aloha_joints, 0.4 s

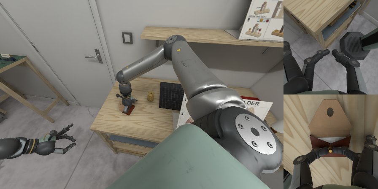R joints 103 32 -129 99 -57 6 -148, 523 -208 8, -1 -1 -100, 55 -84 0, 7, tips 0 -14 127, 23 93 137, 0 11 129, -23 96 135. L joints 50 57 -57 100 -72 14 120, 482 183 48, -6 -63 -77, -99 11 -1, 5, tips 0 12 145, 23 -102 129, 0 -10 146, -23 -103 129. Torso joints 724. Base. Head -35 47. Camera 119 -45 631, 56 -39 -73, -57 -82 0
[0.880, 0.987, -0.987, 1.747, -1.261, 0.237, 2.096, 0.04, 0.000, 0.012, 0.145, 0.023, -0.102, 0.129, 0.000, -0.010, 0.146, -0.023, -0.103, 0.129, 1.801, 0.553, -2.256, 1.736, -0.993, 0.108, -2.576, 0.06, 0.000, -0.014, 0.127, 0.023, 0.093, 0.137, 0.000, 0.011, 0.129, -0.023, 0.096, 0.135, 0.724, 0.000, 0.000, 0.000, -0.612, 0.821]

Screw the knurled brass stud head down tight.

[0.881, 0.986, -0.988, 1.745, -1.262, 0.237, 2.095, 0.04, 0.000, 0.012, 0.145, 0.023, -0.103, 0.130, 0.000, -0.010, 0.147, -0.023, -0.103, 0.129, 1.711, 0.602, -2.122, 1.719, -1.092, 0.053, -1.830, 0.00, 0.000, -0.011, 0.127, 0.023, 0.085, 0.142, 0.000, 0.004, 0.126, -0.023, 0.084, 0.142, 0.724, 0.000, 0.000, 0.000, -0.611, 0.821]
